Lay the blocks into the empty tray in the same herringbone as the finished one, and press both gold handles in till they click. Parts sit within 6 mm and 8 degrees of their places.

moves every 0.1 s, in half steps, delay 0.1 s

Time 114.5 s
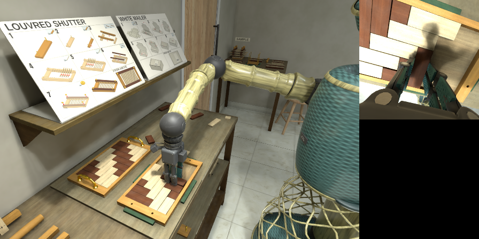C528 R496644405501600500544500590032e544565514

R500500500500500500513
hold
hold
hold
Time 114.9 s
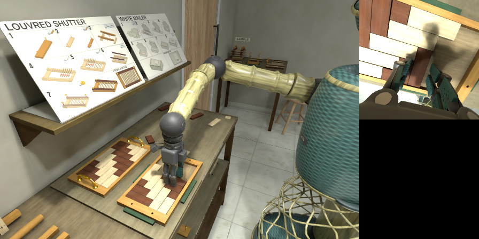C528 R496644405501600499544500590045e544565514

R502494509501498501500
R507482526501494501500
R512472549500488500500e516492553
R517470572500484500500
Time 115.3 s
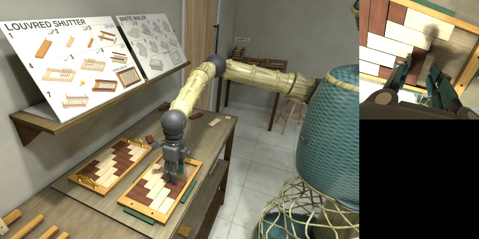C528 R497642409500600500541500591045e545564517

R519476589500480500500
R522478599500476500500
R524486603500476497500
R523490606500476497500e543502591
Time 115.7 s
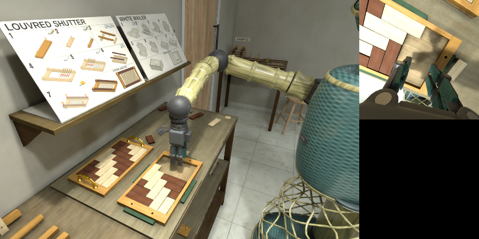C528 R501637429500600499526501596045e551562534

R523496606501476499500e547508593
R523498606501476499500e552508593
R523500606501476499500e555508587
R523500606500476500500e560510586
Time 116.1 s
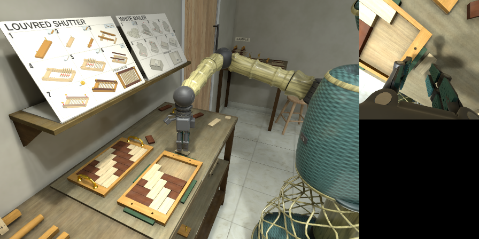C528 R506636452500600500509500600045e561563555

R524500603500476500500
R524498603501476499500
R524500603501476499500
R523500606501476499500e570514571
